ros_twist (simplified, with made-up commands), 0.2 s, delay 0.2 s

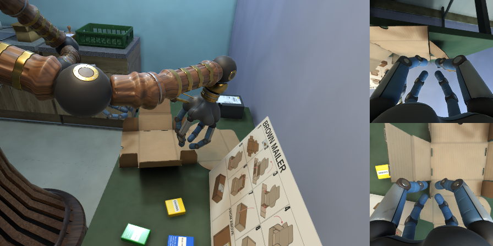R 766 -110 916, -33 -1 -94, 66 71 -24, 34, tips 0 -27 179, 26 0 179, 0 26 179, -27 0 179. L 544 119 912, 79 0 -62, -44 71 -56, 33, tips 0 27 179, 26 0 179, 0 -26 179, -26 0 179. Base. Camera 631 -798 1453, 15 82 -55, 99 -13 6

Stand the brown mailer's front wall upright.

right_twist: {linear: {x: 0.017, y: -0.006, z: -0.088}, angular: {x: 0.00, y: 0.00, z: 0.00}}
right_gripper: {position: 0.034}
right_thumb: {thumb_x: 0.000, thumb_y: 0.000, thumb_z: 0.000}
right_index: {index_x: 0.000, index_y: 0.000, index_z: 0.000}
right_middle: {middle_x: 0.000, middle_y: 0.000, middle_z: 0.000}
right_ring: {ring_x: 0.000, ring_y: 0.000, ring_z: 0.000}
left_twist: {linear: {x: 0.014, y: -0.007, z: -0.089}, angular: {x: 0.00, y: 0.00, z: 0.00}}
left_gripper: {position: 0.034}
left_thumb: {thumb_x: 0.000, thumb_y: 0.000, thumb_z: 0.000}
left_index: {index_x: 0.000, index_y: 0.000, index_z: 0.000}
left_middle: {middle_x: 0.000, middle_y: 0.000, middle_z: 0.000}
left_ring: {ring_x: 0.000, ring_y: 0.000, ring_z: 0.000}
cmd_vel: {linear: {x: 0.000, y: 0.000}, angular: {z: 0.00}}
